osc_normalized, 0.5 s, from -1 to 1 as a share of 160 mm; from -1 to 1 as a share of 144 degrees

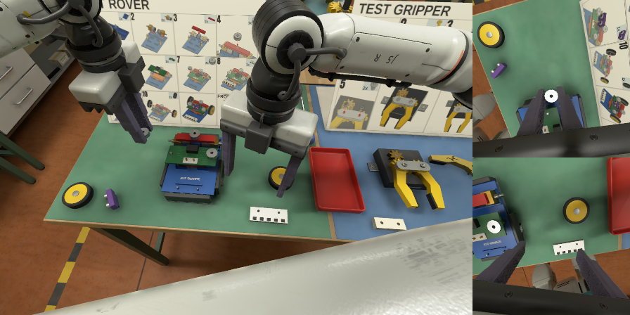R 332 -90 94, -9 8 -99, -59 -81 -1, 98. L 483 122 109, 1 1 -100, 93 -36 1, 23. Base. Head -11 56. Camera 140 -14 468, 55 -11 -83, -20 -98 0

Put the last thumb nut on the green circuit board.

[-0.198, -0.169, -0.090, 0.009, 0.014, 0.122, -0.53, -0.212, -0.275, -0.051, 0.001, -0.002, 0.086, 1.00, 0.000, 0.000, 0.000, 0.000, 0.000]
